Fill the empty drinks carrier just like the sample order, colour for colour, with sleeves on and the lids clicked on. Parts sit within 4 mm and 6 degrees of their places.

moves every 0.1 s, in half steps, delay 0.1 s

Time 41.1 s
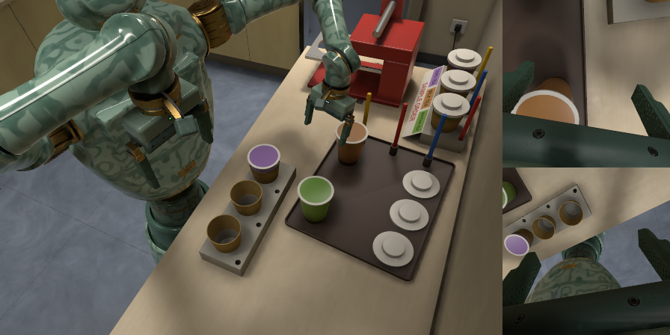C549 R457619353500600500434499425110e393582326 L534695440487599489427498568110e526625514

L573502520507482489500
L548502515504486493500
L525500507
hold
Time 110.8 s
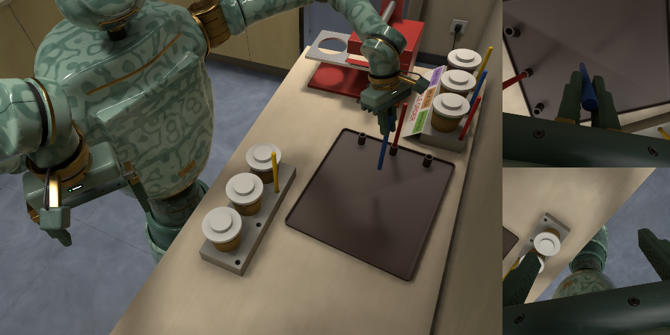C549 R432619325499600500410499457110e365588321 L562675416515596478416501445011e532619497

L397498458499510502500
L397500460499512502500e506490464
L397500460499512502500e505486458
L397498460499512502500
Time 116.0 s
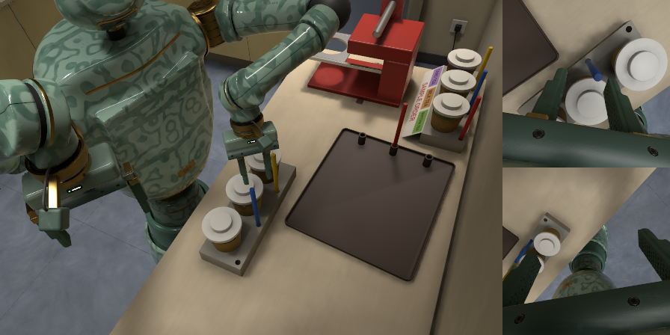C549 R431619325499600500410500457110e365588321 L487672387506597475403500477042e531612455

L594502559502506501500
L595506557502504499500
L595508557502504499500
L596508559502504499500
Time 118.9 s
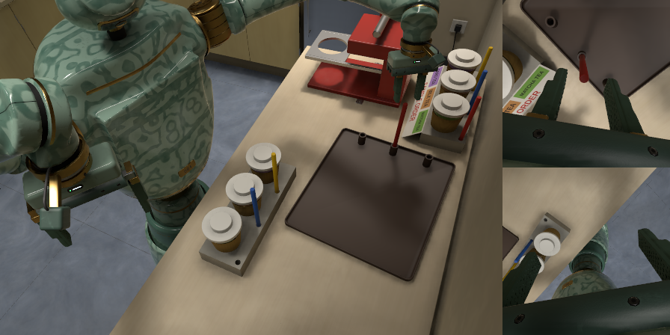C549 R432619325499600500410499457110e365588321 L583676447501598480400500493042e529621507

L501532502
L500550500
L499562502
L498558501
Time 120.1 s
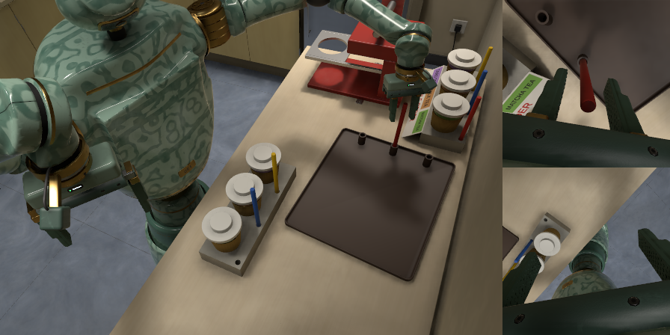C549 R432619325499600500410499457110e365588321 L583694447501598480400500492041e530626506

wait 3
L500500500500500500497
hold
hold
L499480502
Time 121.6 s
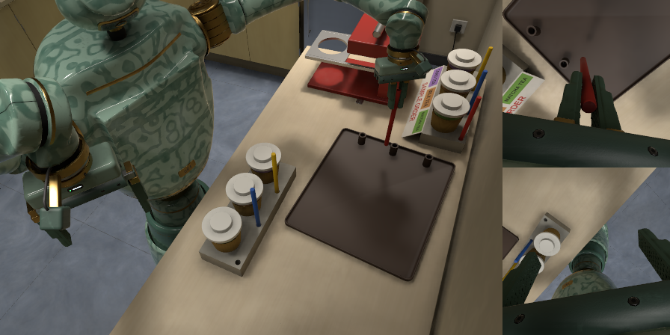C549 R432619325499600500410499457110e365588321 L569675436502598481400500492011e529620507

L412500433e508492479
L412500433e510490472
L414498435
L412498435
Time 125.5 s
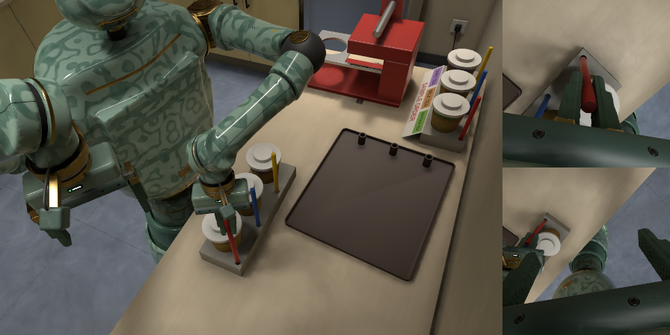C549 R432619325499600500410499457110e365588321 L469684358502598480400500492011e513620423

L500512500
L500512500
hold
L498502501
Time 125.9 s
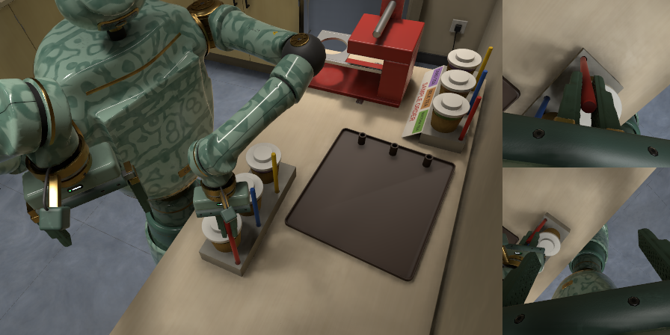C549 R432619325499600500410499457110e365588321 L469686358502598481400500492011e513621423

hold
hold
L500512500499500502500
L500526500
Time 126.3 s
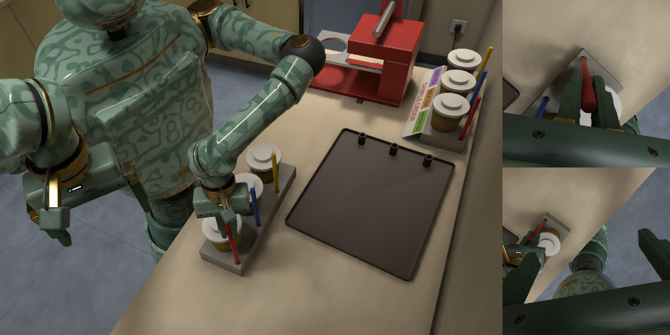C549 R432619325499600500410499457110e365588321 L468687358502598480400500492011e513622423

L499532502
L499530502
L499520502
L500510500500500500503
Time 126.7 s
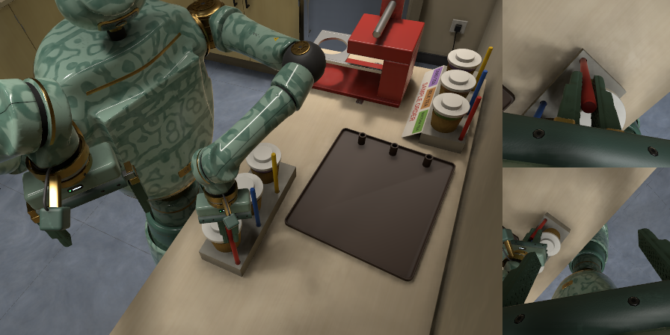C549 R432619325499600500410499457110e365588321 L469694358501598480400500492012e513626423

hold
L498502501500500500515
L498500501
hold
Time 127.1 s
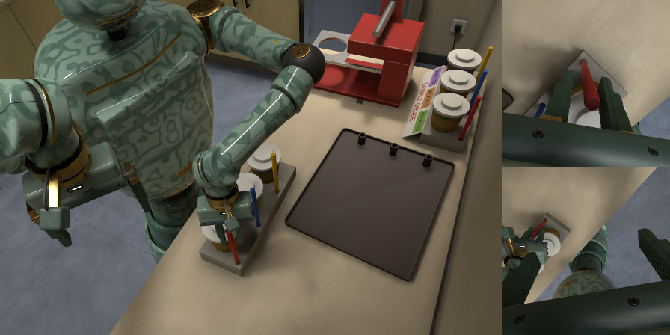C549 R432619325499600500410499457110e365588321 L468695358501598480400500492030e513626422

hold
hold
hold
L499482502
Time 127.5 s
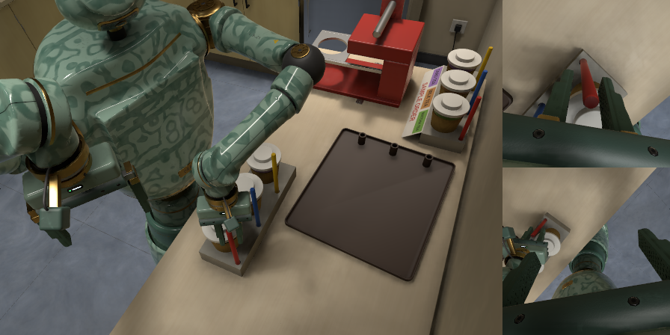C549 R432619325499600500410499457110e365588321 L468694358501598480400500492030e513626422

L500464500
L502444501
L501430502
L499422518
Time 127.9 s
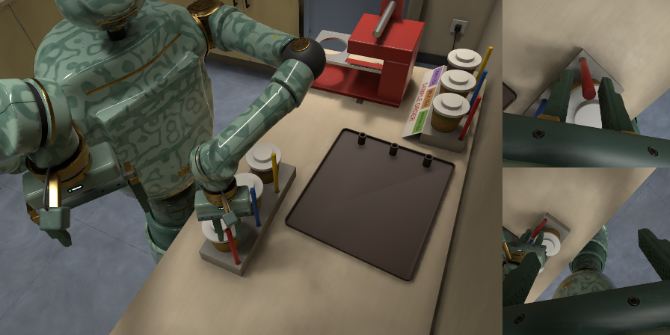C549 R432619325499600500410499457110e365588321 L469686358501598480400500492030e514619424

L496424538
L495440563
L494460583
L494474590
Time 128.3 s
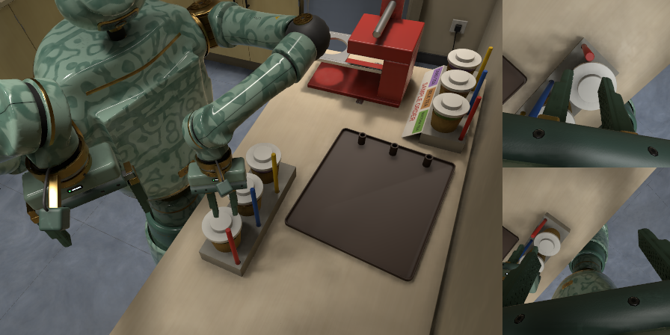C549 R432619325499600500410500457110e365588321 L468672366501598480400500492030e516612429

L492478583
L493484564
L497490543
L498496522
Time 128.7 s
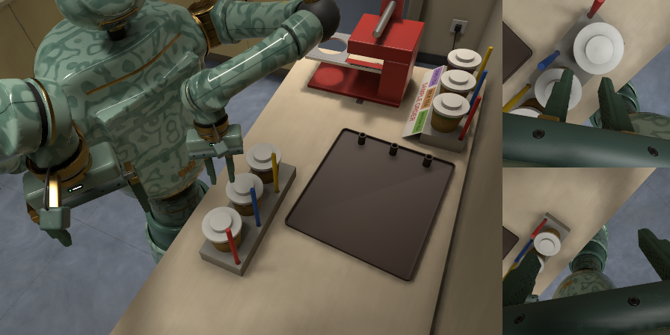C549 R432619325499600500410500457110e365588321 L466667384502598480400500492030e522608439

hold
hold
hold
hold
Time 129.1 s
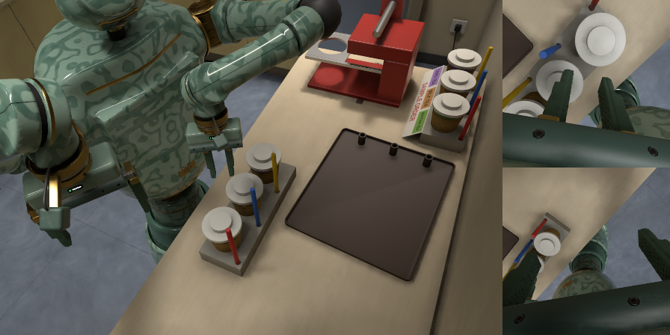C549 R432619325499600500410499457110e365588321 L466667386501598480400500492030e523608439

hold
L498500501
hold
hold
hold
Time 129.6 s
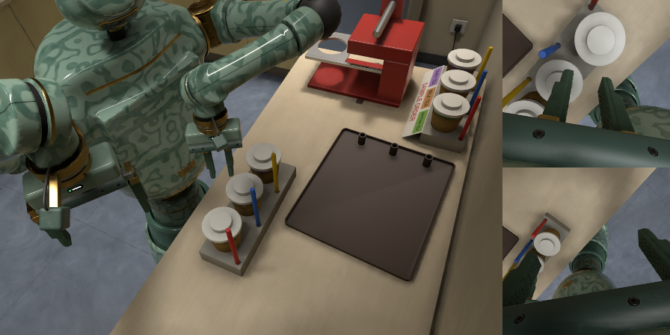C549 R432619325499600500410499457110e365588321 L466667386501598480400500492030e522608439

hold
hold
hold
hold
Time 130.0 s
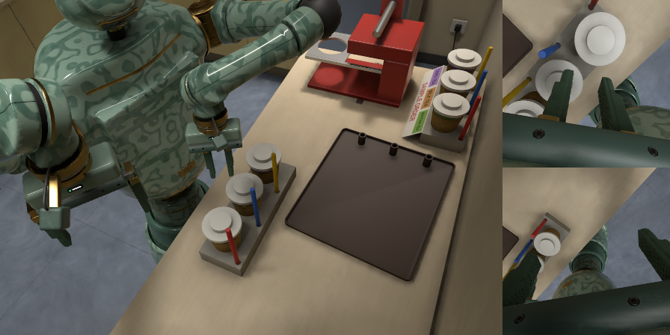C549 R432619325499600500410499457110e365588321 L466667386501598480400500492030e522608439

hold
hold
hold
hold
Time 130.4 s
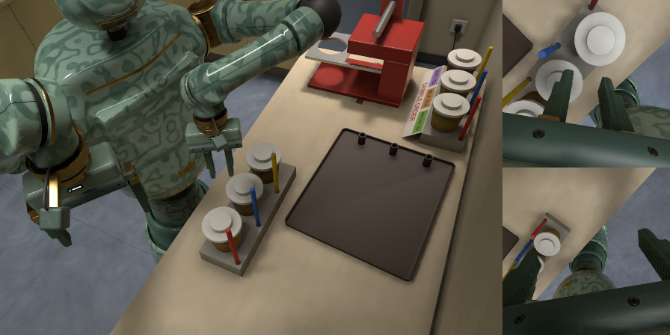C549 R432619325499600500410499457110e365588321 L466667386501598480400500492030e522608439

done
